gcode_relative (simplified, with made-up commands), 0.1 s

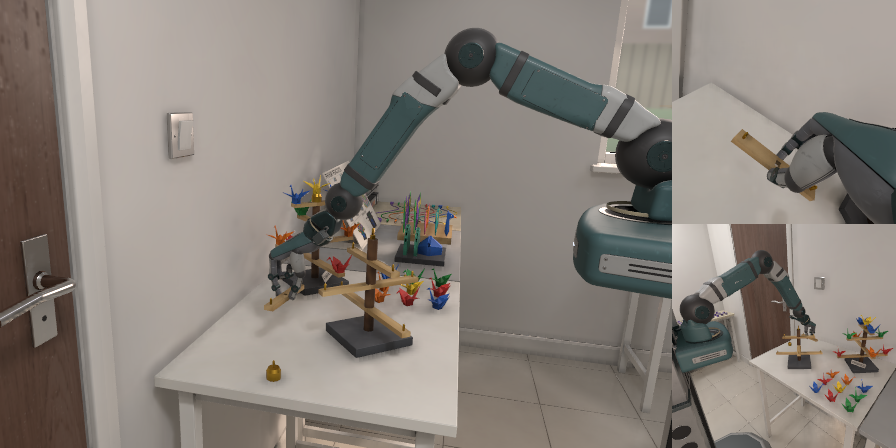R 694 150 108, 0 8 -100, 99 10 1, 7, tips 15 31 125, 16 61 126, 7 44 65. Base. Camera 108 1005 506, 47 -85 -23, -87 -49 3

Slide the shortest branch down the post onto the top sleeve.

G91 G1 X-14.6 Y-5.2 Z20.8 A0.0 B0.2 C-0.1 S0.0
